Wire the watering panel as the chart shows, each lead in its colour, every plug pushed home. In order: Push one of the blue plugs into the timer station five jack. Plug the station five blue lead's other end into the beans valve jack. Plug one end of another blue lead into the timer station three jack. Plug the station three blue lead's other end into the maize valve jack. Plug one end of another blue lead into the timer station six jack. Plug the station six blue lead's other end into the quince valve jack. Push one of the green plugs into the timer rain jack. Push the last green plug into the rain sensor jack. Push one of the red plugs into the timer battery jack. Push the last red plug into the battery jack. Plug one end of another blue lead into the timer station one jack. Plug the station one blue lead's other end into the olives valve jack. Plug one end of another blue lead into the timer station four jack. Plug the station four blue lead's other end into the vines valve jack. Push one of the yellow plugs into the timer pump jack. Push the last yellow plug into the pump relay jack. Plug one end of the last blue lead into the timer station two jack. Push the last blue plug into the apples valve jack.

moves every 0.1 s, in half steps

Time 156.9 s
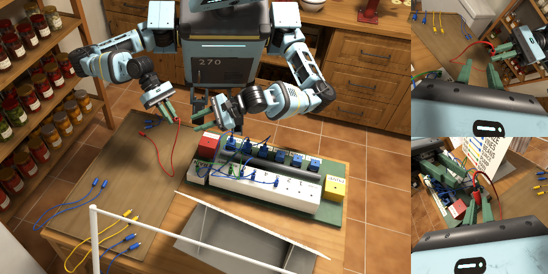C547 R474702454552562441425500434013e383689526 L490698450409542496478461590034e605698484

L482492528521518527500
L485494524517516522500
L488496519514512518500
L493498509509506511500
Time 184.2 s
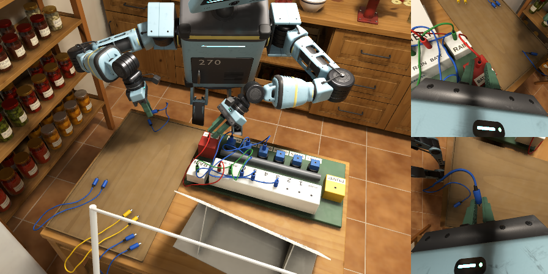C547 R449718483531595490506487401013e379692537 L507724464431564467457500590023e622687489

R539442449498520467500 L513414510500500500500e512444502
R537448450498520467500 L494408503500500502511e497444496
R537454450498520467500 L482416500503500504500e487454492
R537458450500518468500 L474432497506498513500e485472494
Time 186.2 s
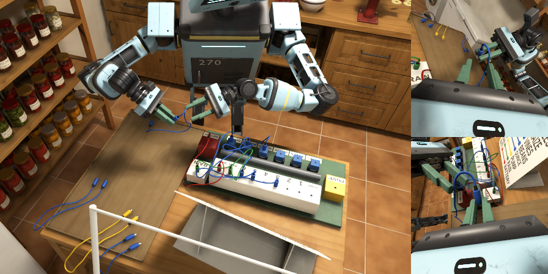C547 R474702454574561473467499406013e390705521 L486697461408523467460450577034e610705488

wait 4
Le498506502
Le489532509
Le478558517
Le471568522
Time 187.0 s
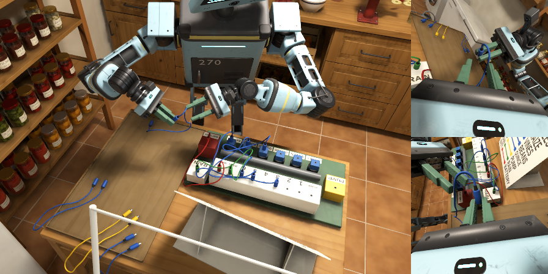C547 R474702454574561473467499406013e390705521 L486697461408523467460450577034e608711490

L500502500e467566524
Le460566525
L500502500500500500500e456564529
Le450560532
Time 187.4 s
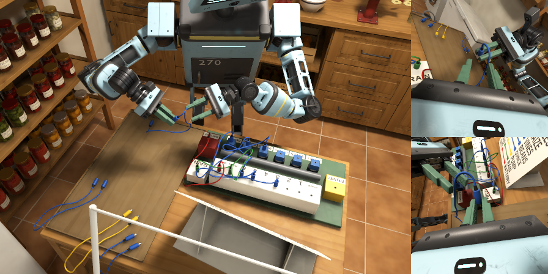C547 R474702454574562473467499406013e390705521 L486697461408523467460450577034e600725495

Le445558535
L500502502500500500500e452546532
Le471524519
L500500500500500500500
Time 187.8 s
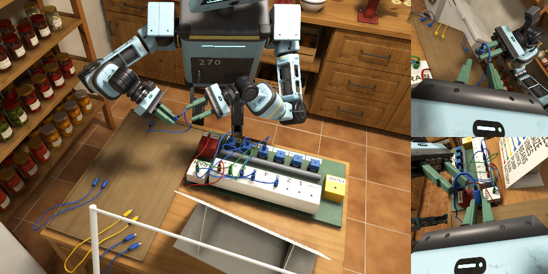C547 R474702454574561473467499406013e390705521 L486697461408523467460450577034e591734501

hold
hold
hold
hold
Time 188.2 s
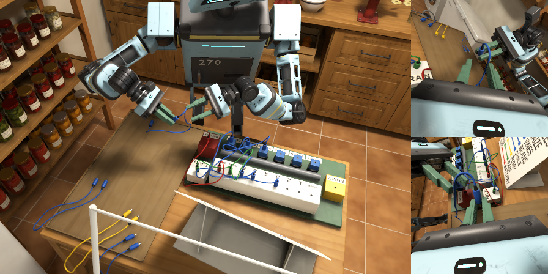C547 R474702454574562473467499406013e390705521 L486697461409523467460450577034e591734501

L491496495
L480494485
L465490475
L455488470
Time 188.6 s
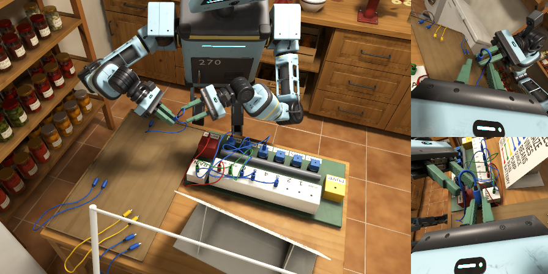C547 R474702454574562473467499406013e390705521 L481695457408523467460450577034e587732499

L457492474
R500500502 L468498484
L481502492
L490502497
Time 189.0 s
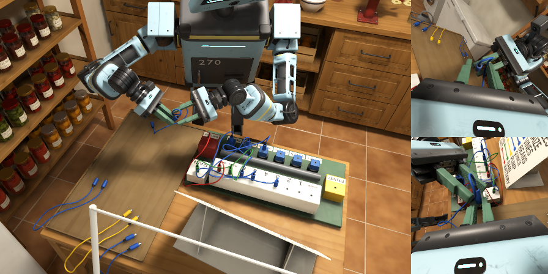C547 R474702454574561473467499406013e390705521 L475695454408523467460450577034e581730497

hold
hold
L500500500500500500466
hold
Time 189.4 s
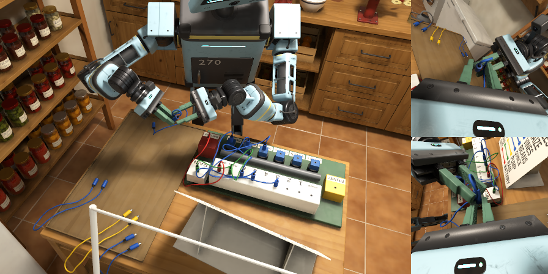C547 R474702454574562473467499406013e390705521 L474695454408523467460450577021e580730497

hold
hold
hold
hold
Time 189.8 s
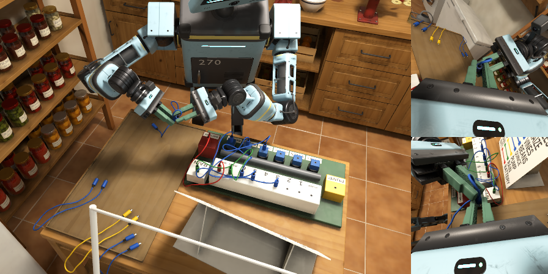C547 R474702454574561473467499406013e390705521 L474695454408523467460450577014e580730497

hold
hold
hold
hold
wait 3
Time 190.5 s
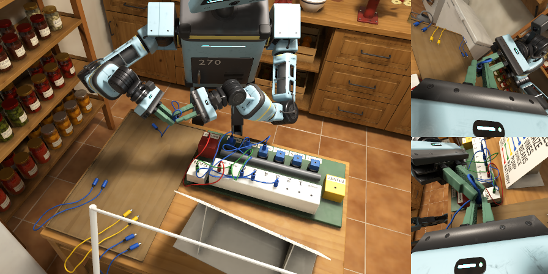C547 R474702454574562473467499406013e390705521 L474695454408523467460450577014e580730497

hold
hold
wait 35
R500500500500500500515
hold
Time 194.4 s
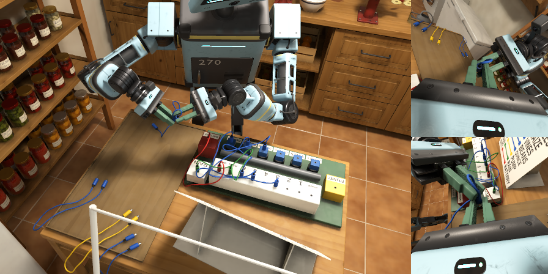C547 R474702454574562473467499406022e390705521 L474695454408523467460450577014e580730497

hold
hold
hold
hold
